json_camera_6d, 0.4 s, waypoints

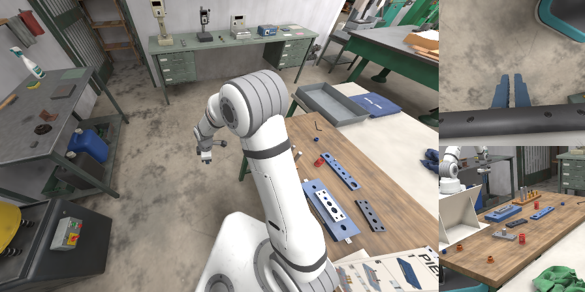R -64 80 785, 0 63 78, 9 78 -62, 7. Base. Camera 767, 0 -62 -78
{"arm": {"position": [-0.064, 0.080, 0.785], "rotation": [0.996, -0.073, 0.052, 0.090, 0.776, -0.624], "gripper": 0.007}, "base": [0.000, 0.000, 0.000]}

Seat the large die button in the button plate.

{"arm": {"position": [-0.064, 0.079, 0.786], "rotation": [0.995, -0.079, 0.059, 0.099, 0.776, -0.623], "gripper": 0.009}, "base": [0.064, 0.000, 0.088]}
